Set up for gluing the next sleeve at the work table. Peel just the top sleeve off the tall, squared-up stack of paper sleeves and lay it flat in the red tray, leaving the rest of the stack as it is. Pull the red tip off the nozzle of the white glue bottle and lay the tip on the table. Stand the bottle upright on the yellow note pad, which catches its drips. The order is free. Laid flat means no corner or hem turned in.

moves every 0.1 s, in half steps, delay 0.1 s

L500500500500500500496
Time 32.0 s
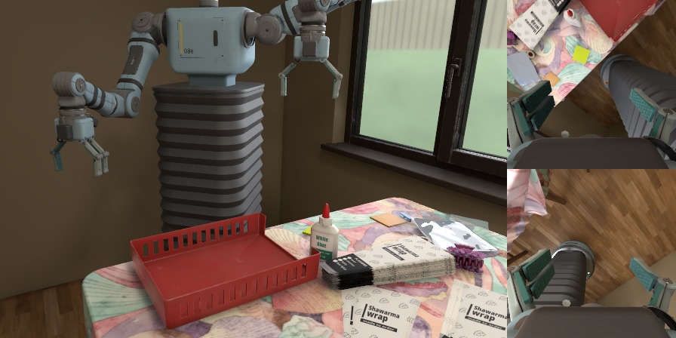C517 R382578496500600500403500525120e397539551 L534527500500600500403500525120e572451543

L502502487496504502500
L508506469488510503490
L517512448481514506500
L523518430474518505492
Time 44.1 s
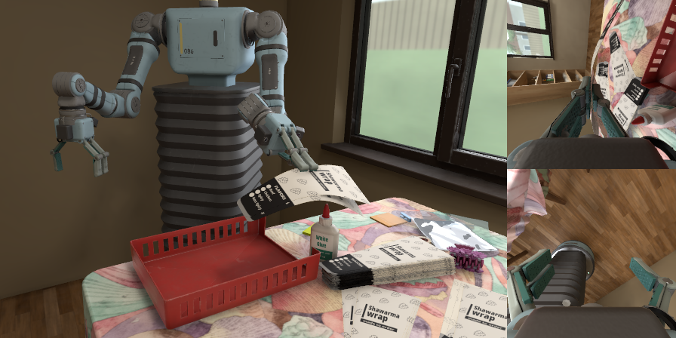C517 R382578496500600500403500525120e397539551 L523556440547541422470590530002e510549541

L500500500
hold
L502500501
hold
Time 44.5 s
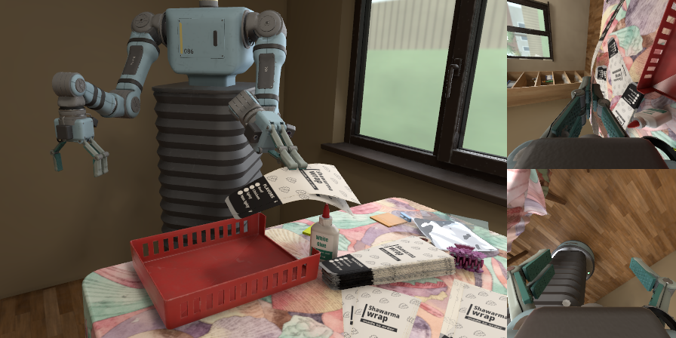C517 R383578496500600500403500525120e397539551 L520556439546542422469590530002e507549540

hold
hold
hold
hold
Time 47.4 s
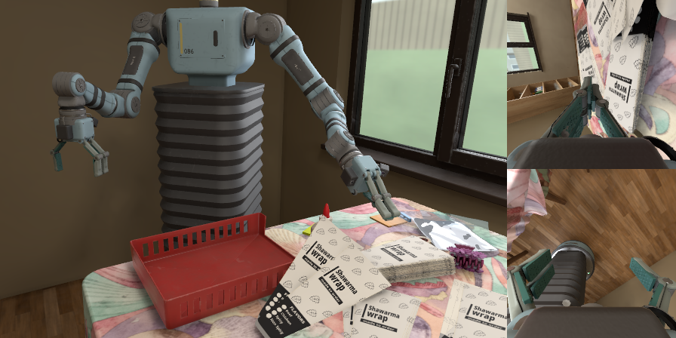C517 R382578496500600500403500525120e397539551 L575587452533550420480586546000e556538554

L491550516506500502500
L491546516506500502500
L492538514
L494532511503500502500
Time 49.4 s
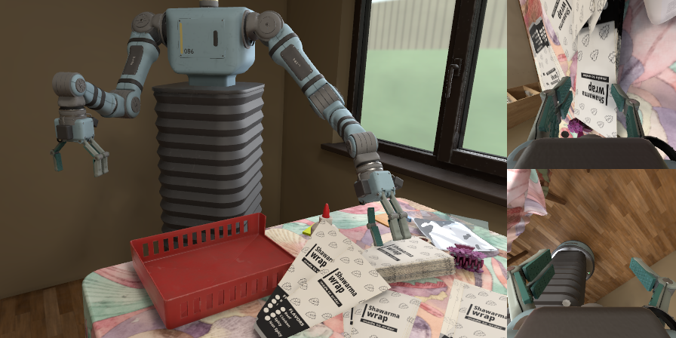C517 R382578496500600500403500525120e397539551 L576599450513582445462556574077e553532536

L468466466499516532500
L468458463493516530515
L471458468489512524500
L476464475491510518500
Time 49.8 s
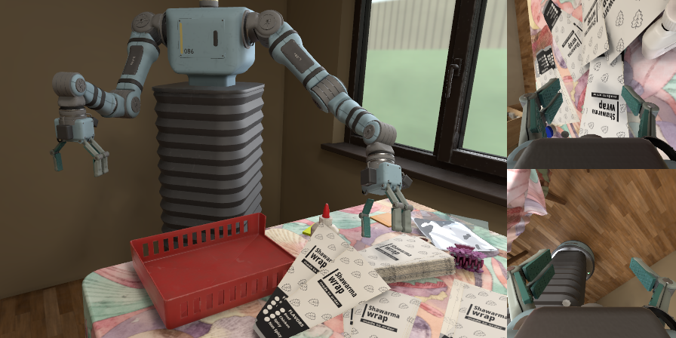C517 R382578496500600500403500525120e397539551 L569591442490580441459550576100e553526529

L488478486494506511500
hold
hold
hold
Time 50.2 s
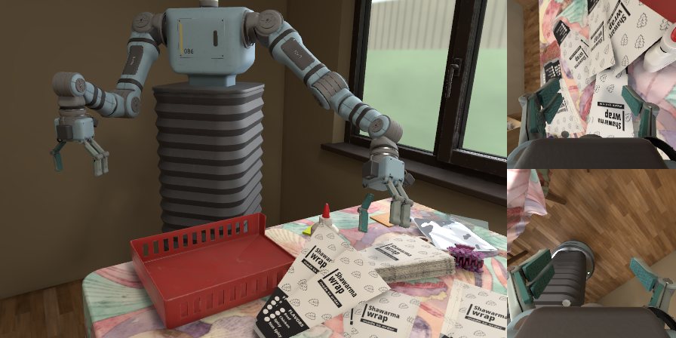C517 R382578496500600500403500525120e397539551 L568589441484578440458550576100e553525527

L497492500493506500490
L494484498486514499472
L491474498478518499500
L488466499474522498462
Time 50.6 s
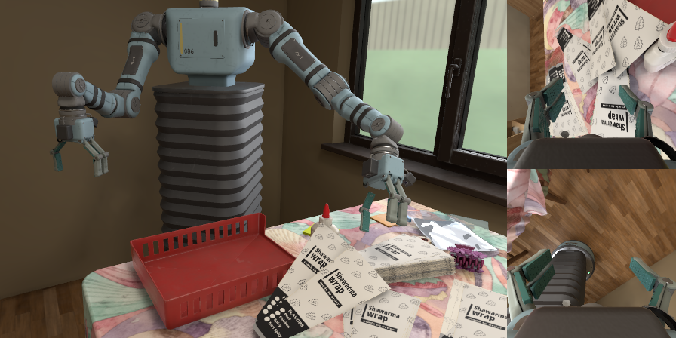C517 R382578496500600500403500525120e397539551 L567586440481574436464555575083e554525529

L486462502472524497500
L486458502470522497479
L485456504470522497500
L485454506470522497475
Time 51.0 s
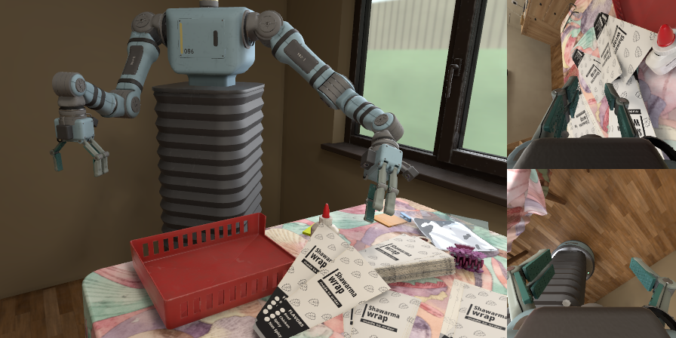C517 R382578496500600500403500525120e397539551 L564577440470559425478573565033e560526537

L487458508472518497500
L490468507477512498500
L494482505
L496494502496504499500
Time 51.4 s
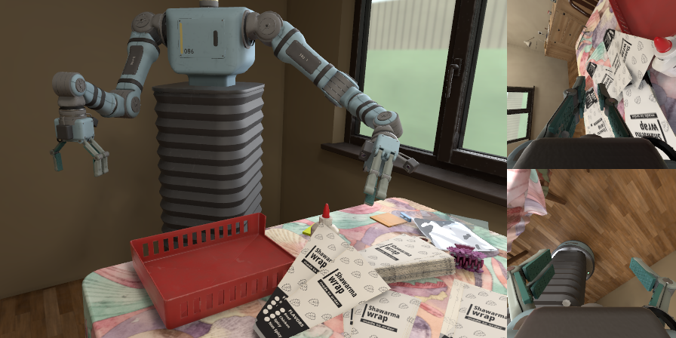C517 R382578496500600500403500525120e397539551 L562571442465548420486582555020e563525542

hold
hold
hold
R500508500e500508500 L500506500e500508500
R500522500e500522500 L500522500e500522500
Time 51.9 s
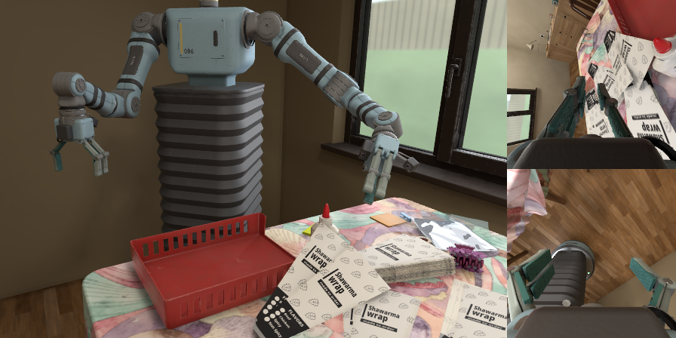C517 R382579496500600500403500525120e397539551 L562570442464547420486583555020e564526542

R500538500e500538500 L500538500e500538500
R500550500e500546503 L500550500e498548499
R500552500e500548503 L500552500e497548498
R500550500e500546503 L500550500e497546498
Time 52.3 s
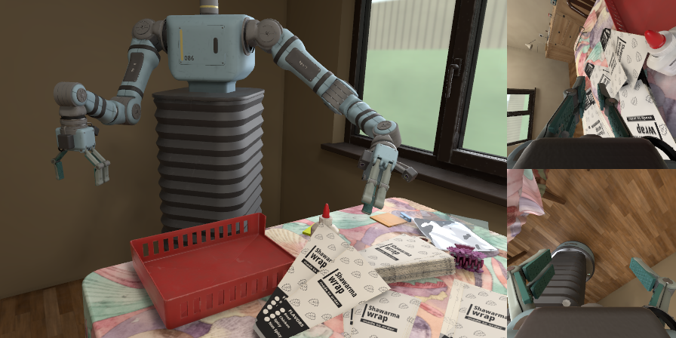C517 R382586496500600500403500525120e397546551 L562578442464547420486583555020e563532542

R499542502e500544500 L502542501e500544500
R499540502e500544500 L502540501e502542501
R500540500e500542500 L500540500e502542501
R500542500e500542500 L500542500e500542500
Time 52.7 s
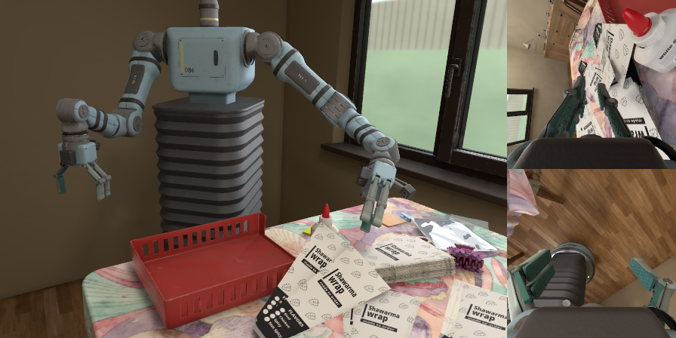C517 R382596496500600500403500525120e397555552 L562588442464547420486583555020e563542541

R500542500e500542500 L500542500e500542500
R500534500e500540497 L500534500e505538504
R500520500e500532497 L500520500e508528506
hold
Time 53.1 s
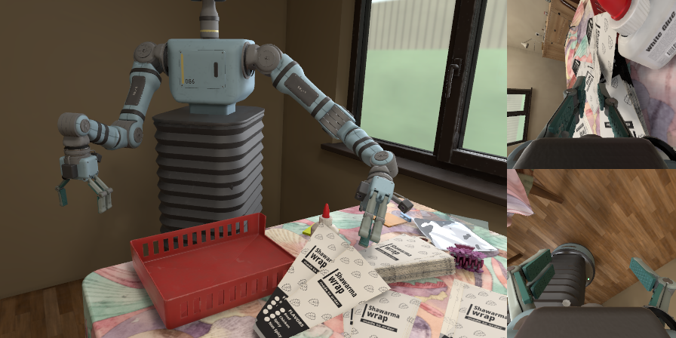C517 R382605496500600500403500525120e397566551 L562597442464547420486583555020e563552542

hold
hold
hold
hold
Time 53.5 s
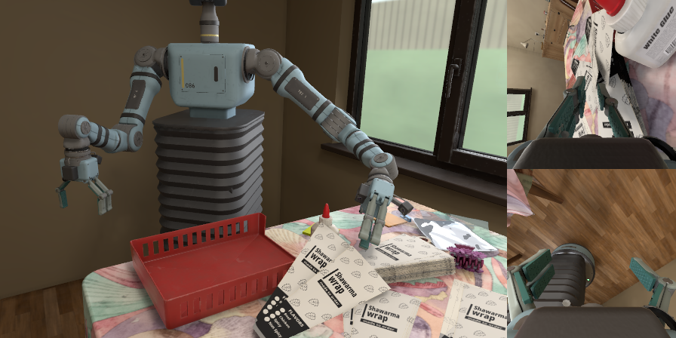C517 R382605496500600499403500525120e397566551 L562597442464547420486583555020e564552542

L496504495
L491508488499500502500
L489512484
L487514480
